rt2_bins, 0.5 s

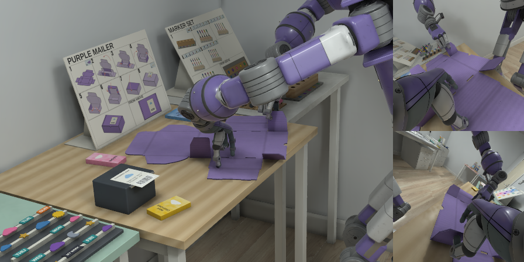R 361 -117 829, 1 10 -99, 14 98 10, 21, tips 17 22 106, 17 72 107, 6 43 74, -10 40 66. L 456 130 796, -13 3 -99, 21 98 1, 49, tips 11 -4 123, 15 -91 124, 6 -44 74, -10 -40 66. Base. Camera 42 1823 1548, 26 -90 -36, -96 -26 -5

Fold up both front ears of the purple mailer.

0 117 165 127 127 128 110 200 128 128 128 128 128 128 128 128 128 128 128 128 135 157 129 128 127 109 125 128 127 129 128 128 127 128 128 128 128 128 128 128 128 128
